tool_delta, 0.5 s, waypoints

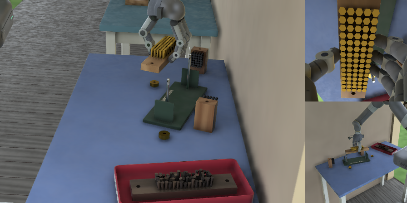R 56 543 1402, 0 100 0, 94 0 -35, 51, tips 0 -39 175, 30 36 178, 0 36 178, -30 35 178. Camera 729, 2 46 89, 100 -4 0

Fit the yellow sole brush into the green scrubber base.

R498550506499501501485t500524493i500489497m500487497r500486497
